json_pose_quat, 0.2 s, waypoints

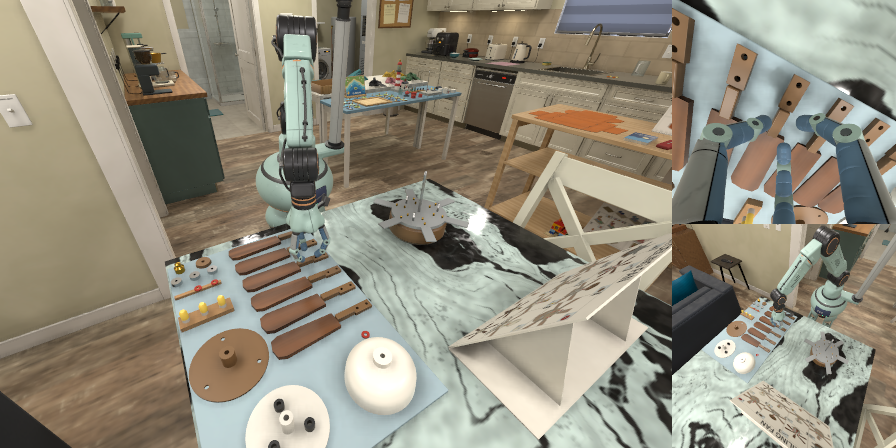R 463 -220 51, 1 0 -100, 100 -8 1, 33, tips 0 -25 147, 21 12 146, -22 12 147. Base. Camera 1032 -483 574, -70 43 -57, 53 85 0
{"arm": {"position": [0.463, -0.220, 0.051], "rotation": [0.003, 0.734, 0.679, 0.002], "gripper": 0.033, "thumb": [0.000, -0.025, 0.147], "index": [0.021, 0.012, 0.146], "middle": [-0.022, 0.012, 0.147]}, "base": [0.000, 0.000, 0.000]}

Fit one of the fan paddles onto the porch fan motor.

{"arm": {"position": [0.465, -0.220, 0.032], "rotation": [0.004, 0.734, 0.679, 0.003], "gripper": 0.034, "index": [0.021, 0.013, 0.147], "middle": [-0.022, 0.013, 0.147]}}
